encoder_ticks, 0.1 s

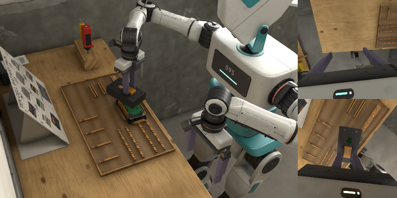R joints 98 59 -85 111 -82 100 123, 419 -273 153, 0 0 -100, -94 -35 0, 29. L joints 123 48 -100 97 -66 102 -131, 441 251 261, 0 0 -100, 0 -100 0, 128. Torso joints 365. Base. Camera 975 753 1154, -40 -62 -67, -86 50 5
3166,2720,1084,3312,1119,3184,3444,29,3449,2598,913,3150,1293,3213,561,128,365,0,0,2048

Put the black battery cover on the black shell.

3172,2724,1072,3341,1123,3173,3667,23,3445,2600,911,3156,1290,3208,563,128,369,0,0,2048
